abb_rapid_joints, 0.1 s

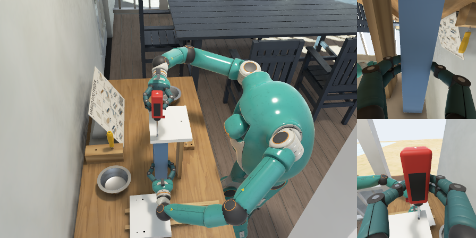R joints 92 52 -52 93 -49 36 -125, 510 72 521, 14 98 -17, 99 -14 1, 35, tips 0 -25 144, 12 27 147, -12 27 147. L joints 65 53 -80 70 9 64 -32, 499 84 172, -3 -100 1, 100 -3 -2, 53, tips 0 35 145, 12 -35 146, -12 -36 146. Torso joints 477. Base. Camera 576 954 1283, -12 -72 -68, -99 13 4
T_ROB_R: MoveAbsJ [92.3,52.4,-51.8,92.9,-48.9,35.6,-125.4], vmax, fine, tool0;
T_ROB_R: g_MoveTo 35.0;
T_ROB_R: Set_thumb [0.0,-24.8,144.1];
T_ROB_R: Set_index [11.5,27.3,146.7];
T_ROB_R: Set_middle [-11.5,27.3,146.5];
T_ROB_L: MoveAbsJ [64.8,52.9,-79.8,69.6,8.6,64.0,-31.9], vmax, fine, tool0;
T_ROB_L: g_MoveTo 53.0;
T_ROB_L: Set_thumb [0.0,34.7,144.8];
T_ROB_L: Set_index [11.5,-35.2,146.4];
T_ROB_L: Set_middle [-11.5,-35.6,146.0];
Set_torso [476.6];
Set_base [0.0,0.0,0.0];

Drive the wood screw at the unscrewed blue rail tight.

T_ROB_R: MoveAbsJ [93.0,52.7,-52.6,93.1,-49.4,35.8,-124.1], vmax, fine, tool0;
T_ROB_R: g_MoveTo 20.2;
T_ROB_R: Set_thumb [0.0,11.5,125.6];
T_ROB_R: Set_index [11.5,-4.4,134.4];
T_ROB_R: Set_middle [-11.5,-4.3,134.3];
T_ROB_L: MoveAbsJ [65.0,53.0,-79.8,69.9,8.5,63.9,-31.9], vmax, fine, tool0;
T_ROB_L: g_MoveTo 37.9;
T_ROB_L: Set_thumb [0.0,-5.4,129.7];
T_ROB_L: Set_index [11.5,-2.3,136.3];
T_ROB_L: Set_middle [-11.5,-2.7,136.0];
Set_torso [475.7];
Set_base [0.0,-0.1,0.0];
